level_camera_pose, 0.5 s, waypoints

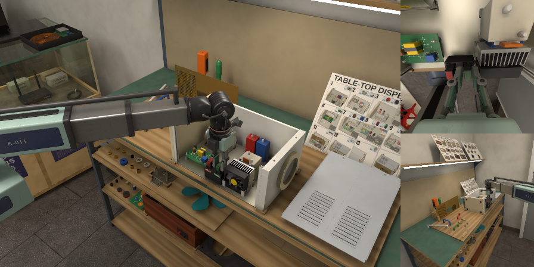R 49 736 811, 0 100 0, 77 0 -64, 20. Base. Camera 829, -1 60 80, 100 2 0
R512684453500600500577500436020 B500500500

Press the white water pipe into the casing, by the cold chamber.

R512677453500600500577500436020 B499500500
